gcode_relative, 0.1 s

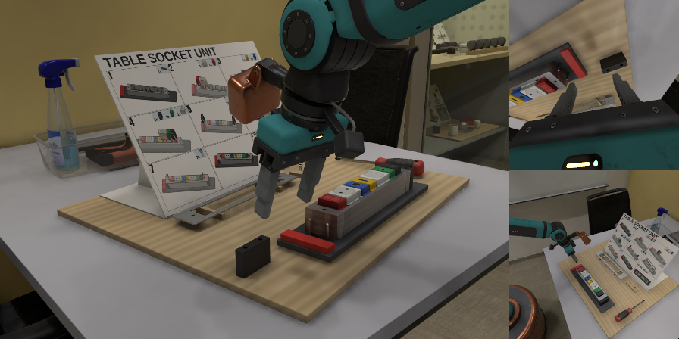R 608 176 103, 30 10 -95, -34 94 0, 66. Camera 61 414 335, 90 -32 -30, -35 -94 -3

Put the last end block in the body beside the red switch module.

G91 G1 X-2.0 Y7.3 Z-5.4 A0.0 B-0.5 C1.5 S66.3
